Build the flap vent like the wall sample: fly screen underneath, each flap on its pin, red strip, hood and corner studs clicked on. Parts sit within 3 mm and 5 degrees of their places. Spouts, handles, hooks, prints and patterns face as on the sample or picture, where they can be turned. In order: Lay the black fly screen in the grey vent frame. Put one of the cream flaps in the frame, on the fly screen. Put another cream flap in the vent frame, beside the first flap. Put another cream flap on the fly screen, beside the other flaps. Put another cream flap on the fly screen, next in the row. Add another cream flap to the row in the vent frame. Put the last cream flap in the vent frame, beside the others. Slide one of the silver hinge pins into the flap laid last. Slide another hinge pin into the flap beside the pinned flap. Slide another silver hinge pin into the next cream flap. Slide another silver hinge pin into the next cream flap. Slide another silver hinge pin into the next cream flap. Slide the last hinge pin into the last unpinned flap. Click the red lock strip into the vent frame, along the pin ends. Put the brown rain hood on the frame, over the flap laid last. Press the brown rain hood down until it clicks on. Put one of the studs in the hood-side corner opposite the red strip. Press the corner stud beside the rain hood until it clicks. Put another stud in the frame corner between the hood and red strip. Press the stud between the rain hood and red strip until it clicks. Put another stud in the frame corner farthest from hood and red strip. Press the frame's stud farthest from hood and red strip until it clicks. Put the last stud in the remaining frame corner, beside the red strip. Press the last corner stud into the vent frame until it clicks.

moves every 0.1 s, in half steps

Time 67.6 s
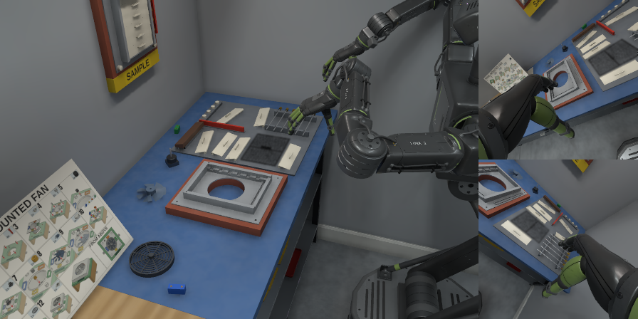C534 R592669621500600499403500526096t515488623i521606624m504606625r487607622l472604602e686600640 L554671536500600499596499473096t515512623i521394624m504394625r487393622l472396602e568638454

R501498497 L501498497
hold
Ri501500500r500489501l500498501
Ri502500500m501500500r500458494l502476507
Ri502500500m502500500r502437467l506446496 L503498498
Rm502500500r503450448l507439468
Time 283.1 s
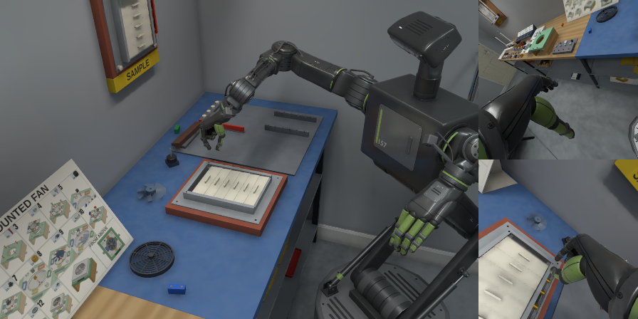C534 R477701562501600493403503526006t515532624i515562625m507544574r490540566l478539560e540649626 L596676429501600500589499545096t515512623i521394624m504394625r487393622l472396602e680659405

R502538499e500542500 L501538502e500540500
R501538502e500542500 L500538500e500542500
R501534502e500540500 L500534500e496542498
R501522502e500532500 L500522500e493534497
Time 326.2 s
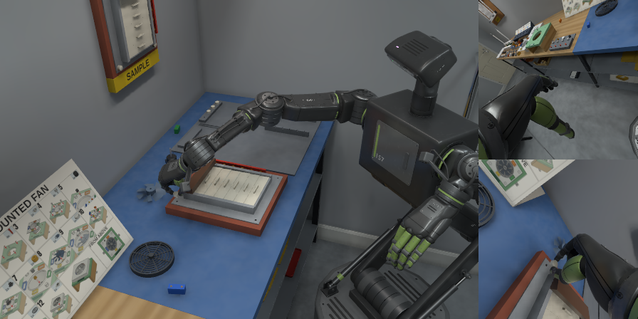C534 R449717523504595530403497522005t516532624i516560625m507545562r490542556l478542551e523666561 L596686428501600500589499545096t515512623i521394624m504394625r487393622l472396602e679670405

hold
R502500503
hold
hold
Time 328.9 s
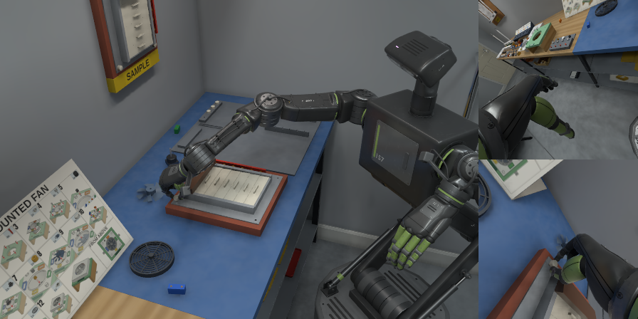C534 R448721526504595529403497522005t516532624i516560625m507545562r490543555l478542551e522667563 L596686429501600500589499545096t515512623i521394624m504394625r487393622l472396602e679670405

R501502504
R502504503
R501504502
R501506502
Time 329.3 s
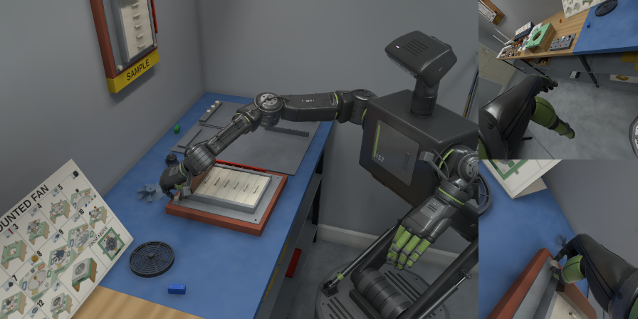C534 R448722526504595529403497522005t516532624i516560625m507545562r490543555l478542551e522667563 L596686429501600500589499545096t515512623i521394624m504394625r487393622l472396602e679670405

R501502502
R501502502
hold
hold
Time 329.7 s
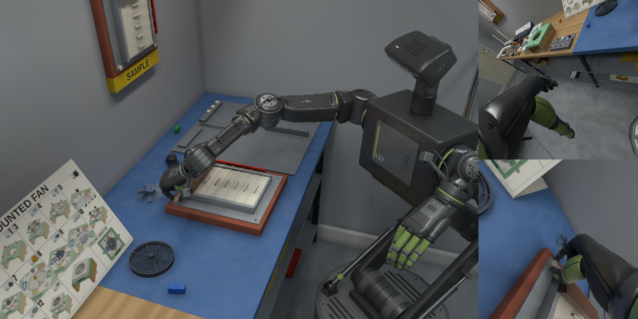C534 R448723526504595530403497522005t517532624i516560625m507545562r490543555l478542551e522668563 L596686429501600500589499545096t515512623i521394624m504394625r487393622l472396602e679670405

hold
Rt500505499i500495499
R502500503t501500500i500499500
R502496503t500498500i500502500
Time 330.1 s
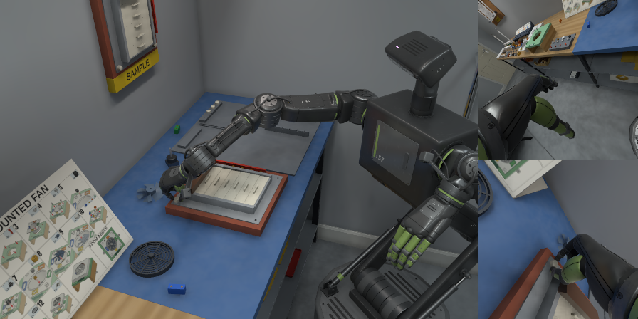C534 R448723526504595529403497522007t517531624i516561626m507545562r490543555l478542551e522668563 L596686429501600500589499545096t515512623i521394624m504394625r487393622l472396602e679670405

R501492504t500496500i500504500
R499486503t500496500i500504500
R501480502497500499500t500497500i500504500m500500501r500499501l500500501
R512482500489500498500t499498500m500499505r500498504l500498504
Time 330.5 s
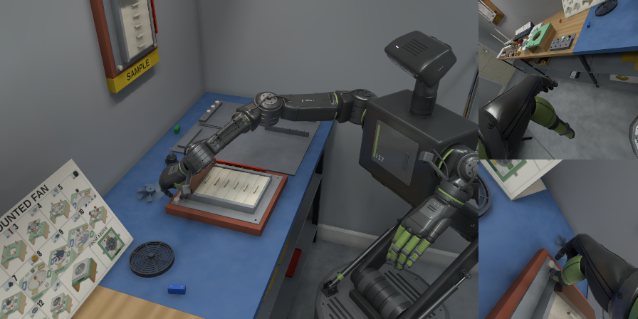C534 R448721526504596529403497522013t517527624i516565626m507545562r490543556l478542551e522667564 L596686429501600500589499545096t515512623i521394624m504394625r487393622l472396602e679670405

R521486499480502494500m500498507r500497505l500499503
R522494497478502493500i499501500m500498508r500499506l500499504
R521500499481502493500m500500506l500500503
R512508500488500496500t499500500m500501505r500500502l500500503
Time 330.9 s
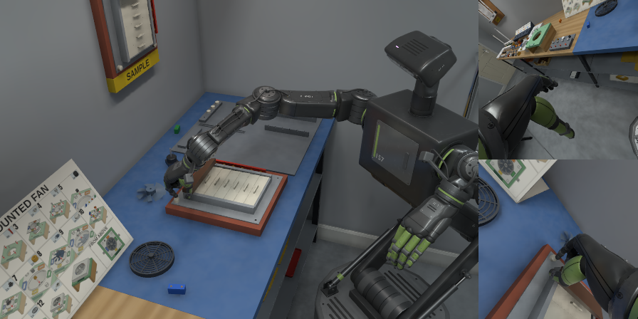C534 R453720525509599514403505523013t516527624i515567626m507543572r490541563l478540556e521665572 L596686429501600500589499545096t515512623i521394624m504394625r487393622l472396602e679670405

R504512502m500500502r500500502
R503516501m500500502r500500502l501500502
R503524501r500500503l501499502
R503530501i500501500
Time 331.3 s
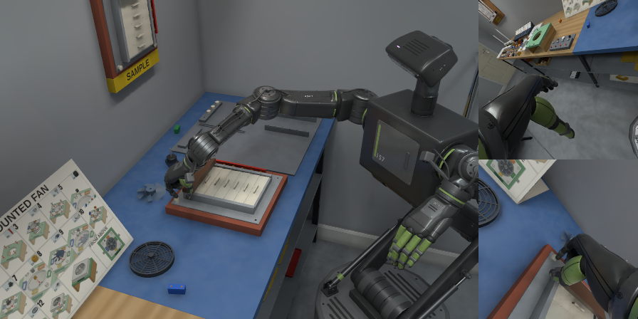C534 R453720525507599513403504523013t515526624i515566625m507543574r490540565l478540559e521666573 L597686429500600500589500545096t515512623i521394624m504394625r487393622l472396602e679670405

R503538501501500497500
R503542501
R503546501i500502501
R504546499
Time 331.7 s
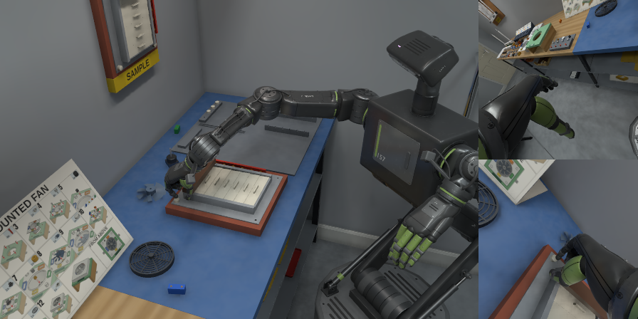C534 R452721525505599513403502524013t515526624i515565624m507543574r490540566l479540559e521667573 L597686429500600500589500545096t515512623i521394624m504394625r487393622l472396602e678670405

R504548499i500503502
R504542499i500504502
R504534499i500504503
R504526499i500505503
R504516499
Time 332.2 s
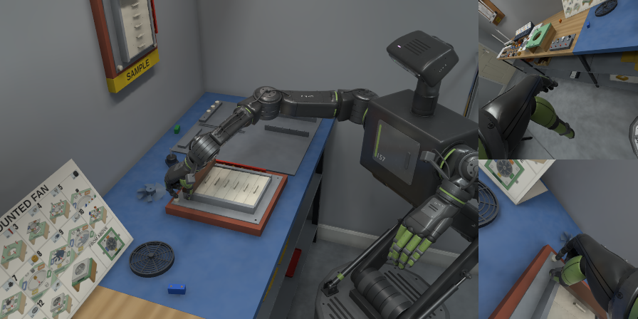C534 R452720525505599513403502524013t515526624i515566625m507543574r490540566l479540559e521667573 L597686429500600500589500545096t515512623i521394624m504394625r487393622l472396602e678670405

R503508501
R501502502i501505501
R501502502
hold
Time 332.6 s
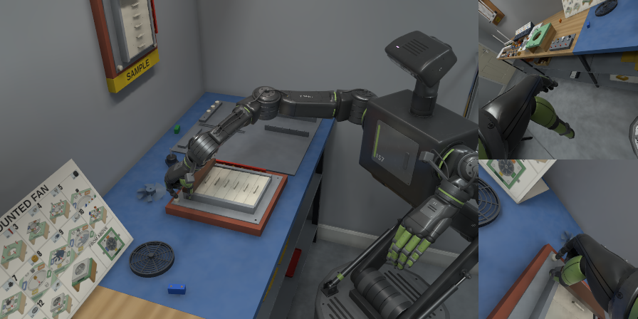C534 R453720524508599513403505523014t515526624i515568626m507543574r490540566l479540559e521666573 L596686429501600500589499545096t515512623i521394624m504394625r487393622l472396602e679670405

Ri500503500
Ri500502500
R501500502
R499484503i500501500e502488499
R499464506e503478501
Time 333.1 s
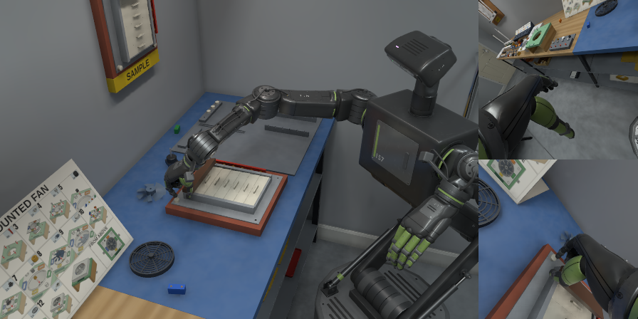C534 R453718525509599513403505523015t515526624i515570626m507543574r490540566l479540559e521665573 L596686429501600500589499545096t515512623i521394624m504394625r487393622l472396602e679670405

R502442525i500498499e502470518
R506436549502502499500e506470542
R508456578503502501500e506480568
R508484597503502501500e510488584
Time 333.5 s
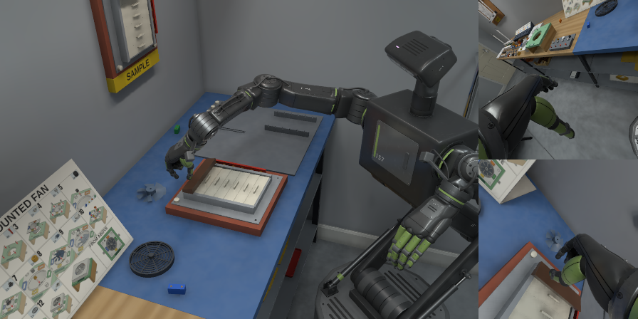C534 R454708537508599514403505524014t515527624i516568625m507543574r490540566l479540559e522659582 L596686428501600500589499545096t515512623i521394624m504394625r487393622l472396602e679670405

R508502607503504501500
R508504607503504501500i499499500
R510506606504502499500
R511502605504502499500
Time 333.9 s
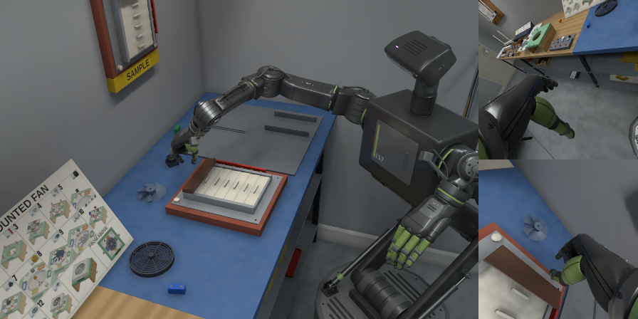C534 R455709557508598516404504526014t515527624i515567625m507543574r490540566l479540559e526660601 L596686429501600500589499545096t515512623i521394624m504394625r487393622l472396602e679670405

R511502605503502501500
R510504606503502501500e531506570
R510504606504504499500
R510504606
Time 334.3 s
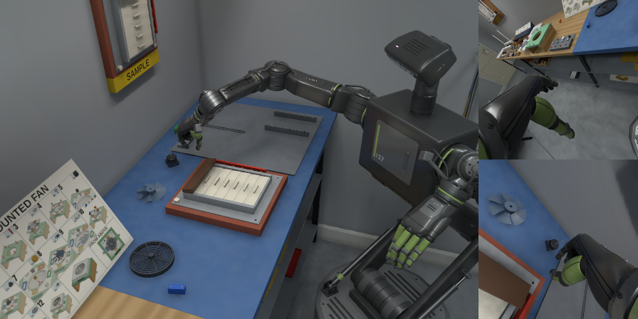C534 R457710583509598519404503529014t515527624i515567625m507543574r490540566l479540559e533662617 L596686429501600500589499545096t515512623i521394624m504394625r487393622l472396602e679670405

R508504604503502501500
R508504604504502502500
R510504603506502501500
R510504603504504499500
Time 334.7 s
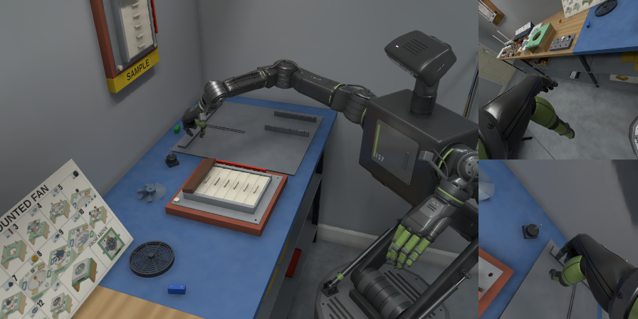C534 R459712606508597521405501530014t515527624i515567625m507543574r490540566l479540559e542666630 L596686429501600500589499545096t515512623i521394624m504394625r487393622l472396602e679670405

R508502604503504501500
R508504604503502501500
R510504603503502501500
R510504603506502501500
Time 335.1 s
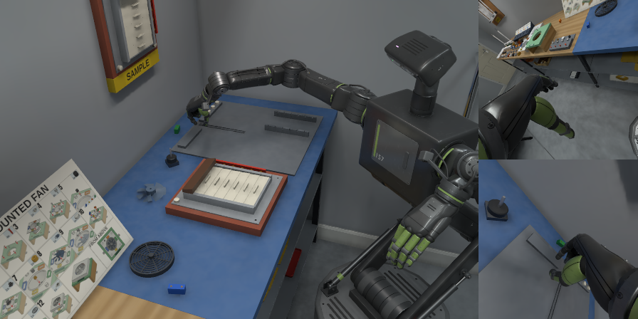C534 R461713629508597523405501532014t515527624i515567625m507543574r490540566l479540559e550670638 L596686429501600500589499545096t515512623i521394624m504394625r487393622l472396602e679670405

R508504604506502501500
R508504604503502501500
R510504603503504501500
R510504603504504502500
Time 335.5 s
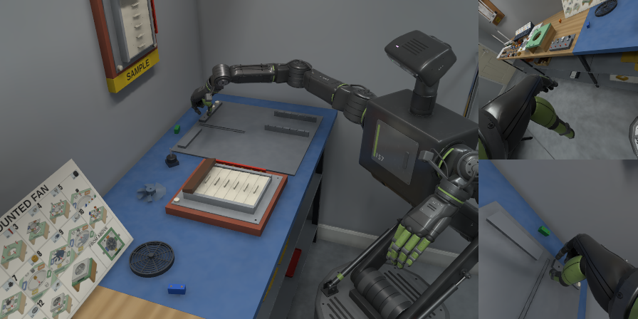C534 R463714653509596525406499534014t515527624i515567625m507543574r490540566l479540559e556672643 L596686429501600500589500545096t515512623i521394624m504394625r487393622l472396602e679670405

R509502602504502502500
R508504600504502499500
R506510594504502499500
R507516584504502502500
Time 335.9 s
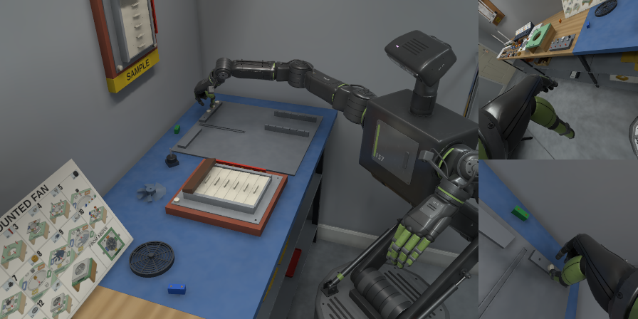C534 R464716675509596527407498536014t515527624i515567625m507543574r490540566l479540559e558673644 L596686429500600500589500545096t515512623i521394624m504394625r487393622l472396602e679670405

R505524559
R504526531
R501516509
R500504500
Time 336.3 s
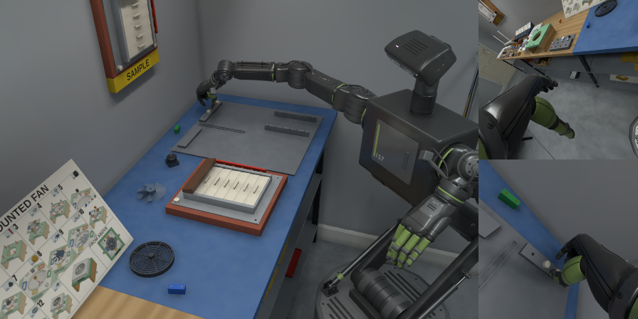C534 R465721681508596528407497536014t515527624i515567625m507543574r490540566l479540559e558674643 L596686429501600500589500545096t515512623i521394624m504394625r487393622l472396602e679670405

hold
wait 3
R498498494
hold
R499496496
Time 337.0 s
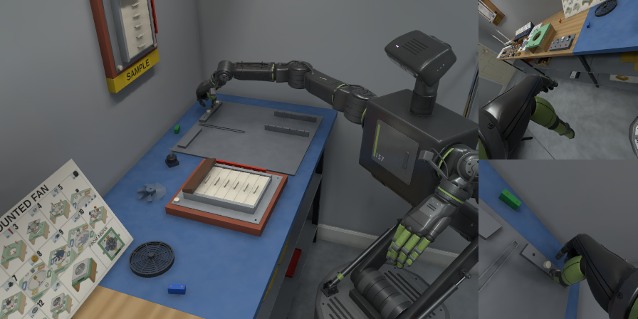C534 R464721681508596528407497536014t515527624i515567625m507543574r490540566l479540559e557674643 L596686429501600500589500545096t515512623i521394624m504394625r487393622l472396602e679670405

hold
hold
R501512497
R502524499
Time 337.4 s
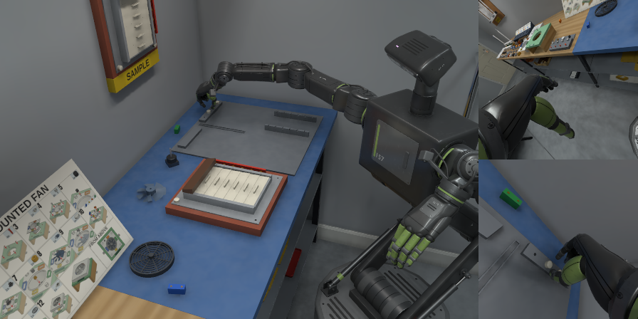C534 R464723681508596528407497536014t515527624i515567625m507543574r490540566l479540559e557674643 L596686429501600500589500545096t515512623i521394624m504394625r487393622l472396602e679670405

R502524499
R502518499
R499510498
R499504498
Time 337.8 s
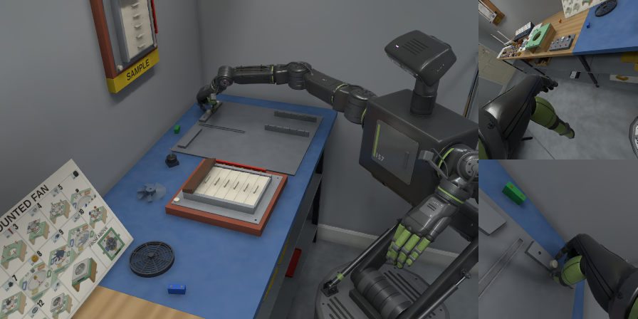C534 R464727681508596528407497536014t515527624i515567625m507543574r490540566l479540559e557674643 L596686429501600500589500545096t515512623i521394624m504394625r487393622l472396602e679670405

R501500497
hold
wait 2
Rt500504500i501495500
hold
